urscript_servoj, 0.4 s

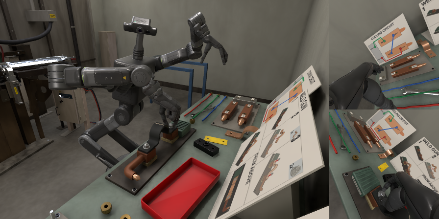R joints 59 113 -41 120 107 -55 1, 376 -447 82, 0 -1 -100, 98 21 0, 4, tips 14 34 124, 16 61 125, 6 45 63, -10 43 56, -22 42 51. L joints 119 3 -60 79 66 -114 66, 502 -44 267, 0 0 -100, -100 0 0, 96, tips 15 12 123, 21 -106 124, 4 -106 125, -13 -107 122, -28 -104 102. Torso joints 182. Base. Camera 538 -1096 437, -25 88 -40, 96 28 1
servoj([1.0331, 1.9758, -0.7102, 2.0870, 1.8645, -0.9654, 0.0199]) # right
rq_move(244) # right
set_thumb([0.014, 0.034, 0.124]) # right
set_index([0.016, 0.061, 0.125]) # right
set_middle([0.006, 0.045, 0.063]) # right
set_ring([-0.010, 0.043, 0.056]) # right
set_little([-0.022, 0.042, 0.051]) # right
servoj([2.0802, 0.0516, -1.0409, 1.3818, 1.1447, -1.9880, 1.1584]) # left
rq_move(0) # left
set_thumb([0.015, 0.012, 0.123]) # left
set_index([0.021, -0.106, 0.124]) # left
set_middle([0.004, -0.106, 0.125]) # left
set_ring([-0.013, -0.107, 0.122]) # left
set_little([-0.028, -0.104, 0.102]) # left
set_torso([0.182])
set_base([0.000, 0.000, 0.0000])

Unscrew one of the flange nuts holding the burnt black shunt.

servoj([1.1399, 1.7671, -0.7403, 1.8190, 2.1828, -1.3092, -0.7783]) # right
rq_move(255) # right
set_thumb([0.014, 0.035, 0.124]) # right
set_index([0.016, 0.058, 0.125]) # right
set_ring([-0.011, 0.043, 0.056]) # right
set_little([-0.021, 0.042, 0.051]) # right
servoj([2.0803, 0.0522, -1.0406, 1.3843, 1.1453, -1.9893, 1.1599]) # left
set_base([0.000, 0.000, -0.0005])
